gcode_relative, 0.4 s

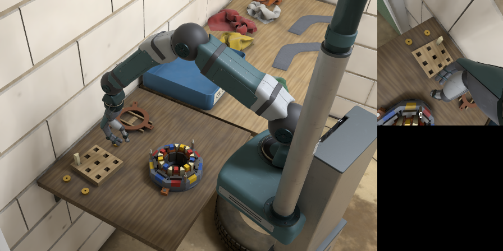R 573 171 130, -54 -22 -81, 76 30 -58, 25, tips 15 27 125, 24 67 125, 6 67 125. Base. Camera -300 812 1214, 48 -55 -68, -72 -70 5

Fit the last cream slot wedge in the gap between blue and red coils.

G91 G1 X44.3 Y56.3 Z-2.6 A1.5 B1.2 C-47.0 S25.1
